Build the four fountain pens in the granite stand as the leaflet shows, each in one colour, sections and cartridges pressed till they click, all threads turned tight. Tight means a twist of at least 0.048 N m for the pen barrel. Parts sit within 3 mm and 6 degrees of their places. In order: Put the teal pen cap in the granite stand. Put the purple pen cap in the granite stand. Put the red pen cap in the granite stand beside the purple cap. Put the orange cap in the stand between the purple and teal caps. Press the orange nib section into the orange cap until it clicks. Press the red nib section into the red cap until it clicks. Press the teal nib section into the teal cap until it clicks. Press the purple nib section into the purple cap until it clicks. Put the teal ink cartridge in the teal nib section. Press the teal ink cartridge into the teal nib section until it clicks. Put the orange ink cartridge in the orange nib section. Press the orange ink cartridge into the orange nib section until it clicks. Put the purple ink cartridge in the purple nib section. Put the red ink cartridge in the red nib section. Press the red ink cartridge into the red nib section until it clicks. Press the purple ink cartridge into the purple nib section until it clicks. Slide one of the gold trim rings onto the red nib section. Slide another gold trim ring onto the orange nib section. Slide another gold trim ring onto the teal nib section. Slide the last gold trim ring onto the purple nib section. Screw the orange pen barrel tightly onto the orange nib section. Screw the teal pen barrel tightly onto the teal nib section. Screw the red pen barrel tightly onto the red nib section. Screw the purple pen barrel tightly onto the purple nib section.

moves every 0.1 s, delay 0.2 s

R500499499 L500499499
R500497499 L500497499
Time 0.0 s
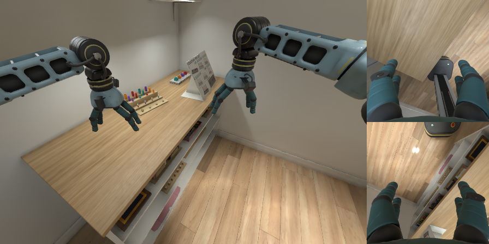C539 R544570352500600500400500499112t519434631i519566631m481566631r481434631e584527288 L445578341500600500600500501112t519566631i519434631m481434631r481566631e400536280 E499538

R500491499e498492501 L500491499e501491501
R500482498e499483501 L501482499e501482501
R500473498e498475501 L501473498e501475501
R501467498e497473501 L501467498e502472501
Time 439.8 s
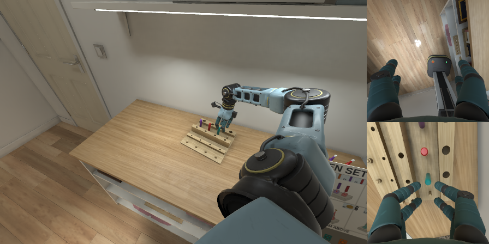C542 R557639393500600500566500575025t519479631i519520631m481521631r481479631e583559325 L381576269500600500570500571112t519566631i519434631m481434631r481566631e391534194 E454541

R501505499
R502511499
R502515498
R502515498
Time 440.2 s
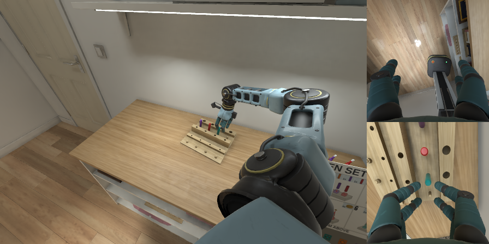C542 R557641393500600500566500575025t519479631i519520631m481521631r481479631e582560325 L381576269500600500570500571112t519566631i519434631m481434631r481566631e391534194 E454541

R500510498
R500505499500500500500
hold
Rt500505500i500496500m500496500r500504500
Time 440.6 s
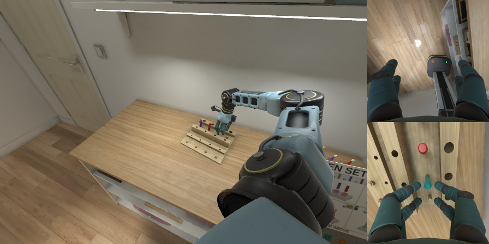C542 R557646393500600500566500575025t519479631i519520631m481521631r481479631e582561326 L381576269500600500570500571112t519566631i519434631m481434631r481566631e391534194 E454541

hold
Ri500496500m500496500r500504500
Rt500505500i500496500m500496500r500504500
Rt500505500i500496500m500496500r500504500
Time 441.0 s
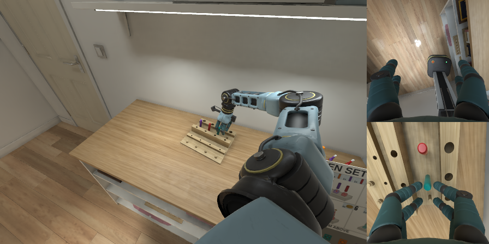C542 R558646393500600500566500575017t519484631i519517631m481517631r481483631e581561326 L381576269500600500570500571112t519566631i519434631m481434631r481566631e391534194 E454541

Rt500505500i500496500m500496500r500504500
Rt500503500i500495500m500496500r500504500
Rt500499500i500501500m500496500r500504500
Rm500496500r500504500
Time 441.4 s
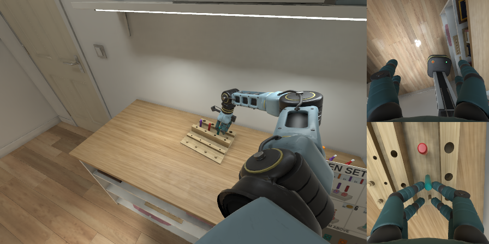C542 R558646393500600500566500575011t519487631i519515631m481513631r481487631e581561326 L381576269500600500570500571112t519566631i519434631m481434631r481566631e391534194 E454541

Rm500496500r500504500
Rm500496500r500504500
Rm500496500r500504500
Rt500501500i500499500m500501500r500500501
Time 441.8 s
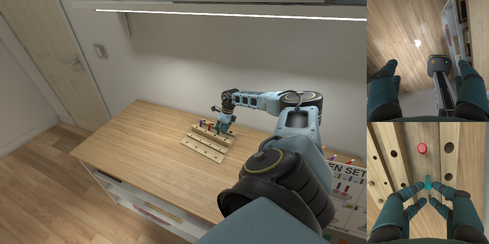C542 R558646393500600500566500575014t519486631i519516631m481509631r481491631e581561326 L381576269500600500570500571112t519566631i519434631m481434631r481566631e391534194 E454541

Rt500505498i500494498m500496498r500504498
Rt500508497i500489496m500491496r500509496
Ri500489496
hold
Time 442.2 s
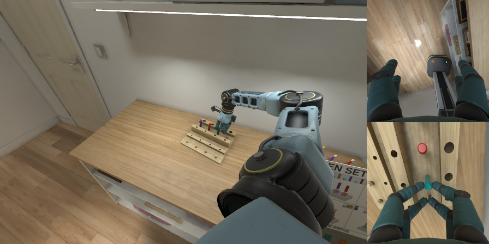C542 R558646393500600500566500575010t519488631i519514631m481507630r481493630e581561326 L381576269500600500570500571112t519566631i519434631m481434631r481566631e391534194 E454541

Rm500493497
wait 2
R500487498
R501474498
R506461495
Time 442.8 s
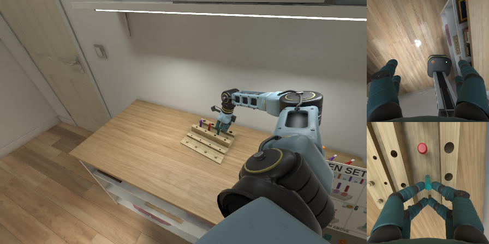C542 R558646393500600500566500575010t519488630i519514631m481506630r481494630e582561326 L381576269500600500570500571112t519566631i519434631m481434631r481566631e391534194 E454541

R514457491
R529462482500501500500
R543469475e522468474
R554477470499502500500
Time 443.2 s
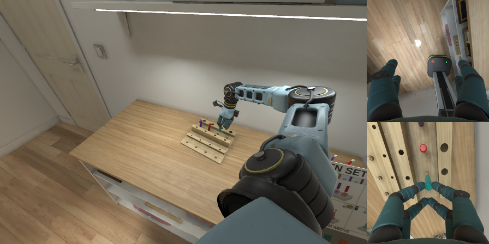C542 R560633391500600500566500575010t519488630i519514631m481506630r481494630e587553321 L381576269500600500570500571112t519566631i519434631m481434631r481566631e391534194 E454541

R559481467
R560483466499502500500
R560484466
R560484466500502500500
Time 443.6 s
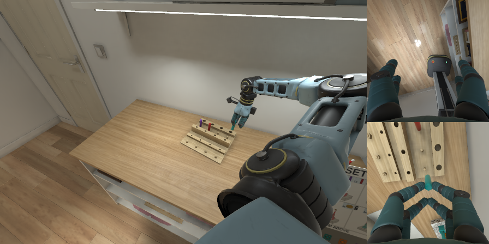C542 R578625382500600500567500574010t519488630i519514631m481506630r481494630e594541310 L381576269500600500570500571112t519566631i519434631m481434631r481566631e391534194 E454541

R560484467500502500500
R561483466
R560483466499502500500
R560483466e509496472
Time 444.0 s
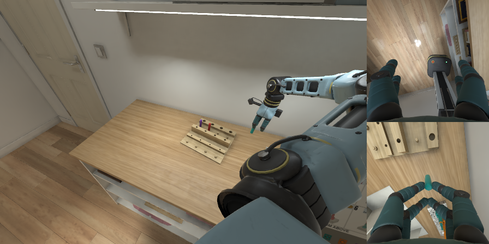C542 R599620370500600501569500573010t519488630i519514631m481506630r481494630e598534298 L381576269500600500570500571112t519566631i519434631m481434631r481566631e391534195 E454541

R560484467500502499500e508499475
R560484467500502499500e507502477
R559485467
R557488468
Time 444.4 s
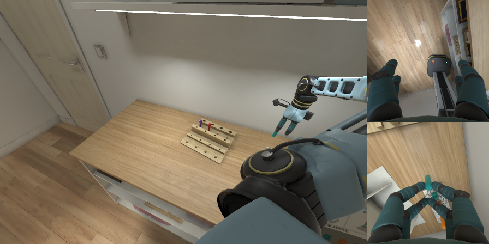C542 R620614359500600500570500571010t519488630i519514631m481506630r481494630e600533289 L381576270500600500570500571112t519566631i519434631m481434631r481566631e391535195 E454541

R552495471499501500500
R536507479
R519517488500501499500
R507516495
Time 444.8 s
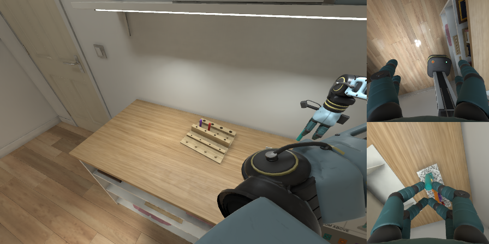C542 R639611349499600500571501570010t519488630i519514631m481506630r481494630e602536285 L381576270500600500570500571112t519566631i519434631m481434631r481566631e391534195 E454541

R502509498
hold
R499500499500500500500
hold
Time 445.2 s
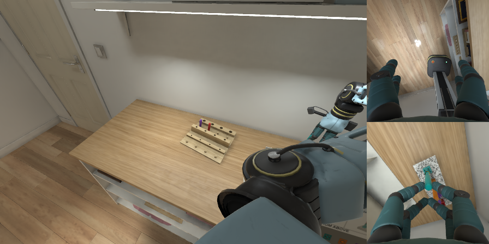C542 R642616347500600500572500570010t519488630i519514631m481506630r481494630e603538285 L381576270500600500570500571112t519566631i519434631m481434631r481566631e391534195 E454541

hold
R500500498
R500501498
R500504498
R500508498
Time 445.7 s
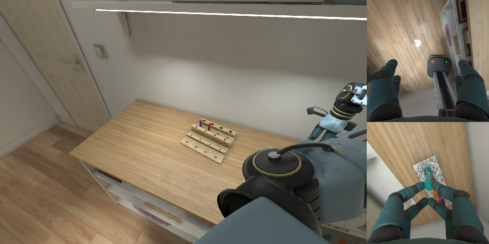C542 R642616347500600500572500570010t519488630i519514631m481506630r481494630e603538285 L381576270500600500570500571112t519566631i519434631m481434631r481566631e391534195 E454541

R500511498
R500513499
R500512499
R499511498500504500500
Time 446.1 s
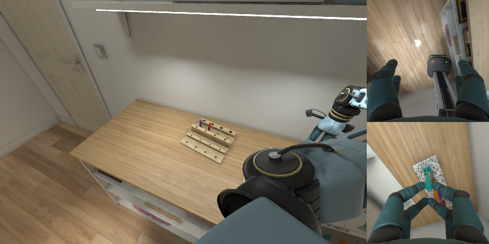C542 R642620347500600500572500570010t519488630i519514631m481506630r481494630e603539286 L381576270500600500570500571112t519566631i519434631m481434631r481566631e391534195 E454541

R497508496500524500500
R493506495500547500500
R490503494500563500500
R489502495500569500500
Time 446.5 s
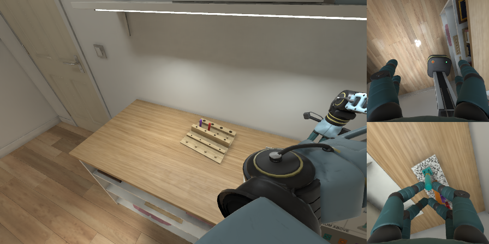C542 R641623346500600500586500551010t519488630i519514631m481506630r481494630e603539287 L381576270500600500570500571112t519566631i519434631m481434631r481566631e391534195 E454541

R488501498500571500500
R488502500500571500500
R489502503500572500500
R491502505500571500500
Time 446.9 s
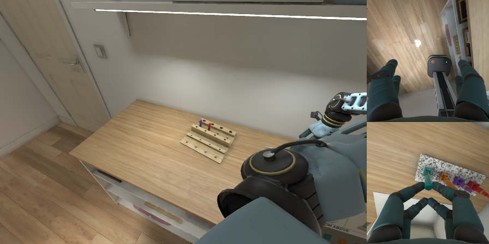C542 R637624346500600500595500470010t519488630i519514631m481506630r481494630e600533289 L381576270500600500570500571112t519566631i519434631m481434631r481566631e391534195 E454541

R492501507500571500500
R494501509500571500500e491494517
R497500509500572500500
R499500510501572500500
